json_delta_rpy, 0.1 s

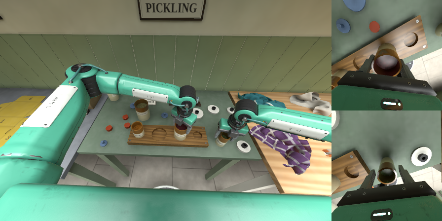R 428 -294 65, 0 0 -100, -23 -97 0, 69. L 457 -69 102, 1 -1 -100, -63 -78 0, 71. Base. Camera 135 1 592, 67 2 -74, 3 -100 0

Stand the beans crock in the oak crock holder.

{"right": {"position": {"x": 0.3, "y": -0.1, "z": -1.1}, "grip": 0.38}, "left": {"position": {"x": 0.4, "y": 0.1, "z": -4.5}, "grip": 0.56}}
